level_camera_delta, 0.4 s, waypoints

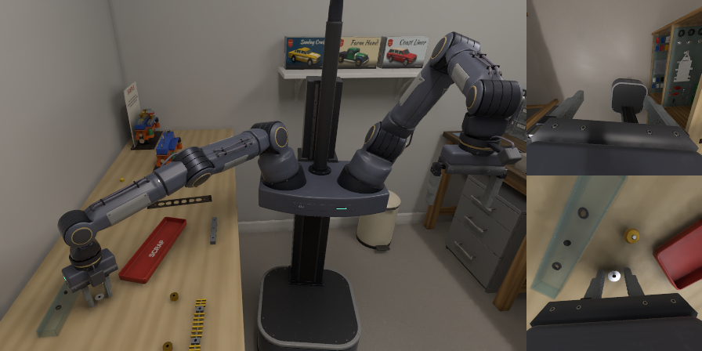R -425 682 599, 0 100 0, 69 0 72, 36. L 432 376 601, 0 100 0, -100 0 6, 110. Base. Camera 697, 0 47 88, 100 -1 0

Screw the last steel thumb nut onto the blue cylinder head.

R500500500500499499495 L500500500500500500500 B500500500
